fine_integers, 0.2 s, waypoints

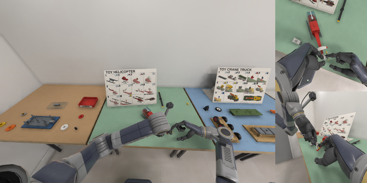R 387 -211 57, -21 80 -56, 67 54 52, 32, tips 15 14 124, 15 79 125, 6 43 74, -10 40 66, -22 39 59. L 380 -163 81, -6 -70 -71, -63 -52 58, 0, tips 15 -36 124, 16 -57 125, 6 -44 75, -10 -40 66, -22 -39 59. Base. Camera 117 2 601, 77 4 -64, 5 -100 0
38676,-21133,5690,-7539,-22753,-10683,3242,1523,1381,12443,1525,7907,12525,631,4340,7420,-958,4022,6592,-2156,3913,5935,38004,-16295,8115,22222,-8248,2588,0,1526,-3636,12415,1605,-5709,12527,610,-4386,7459,-976,-4023,6573,-2173,-3898,5937,0,0,0

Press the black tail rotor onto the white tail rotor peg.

38089,-20405,5687,-7504,-22748,-10643,3283,1449,1300,12445,1546,7839,12529,634,4308,7310,-963,4024,6536,-2116,3919,5865,38060,-16244,8064,22217,-8243,2593,69,1537,-3618,12452,1592,-5705,12550,608,-4382,7420,-983,-4049,6485,-2107,-3931,5989,-3,-4,1
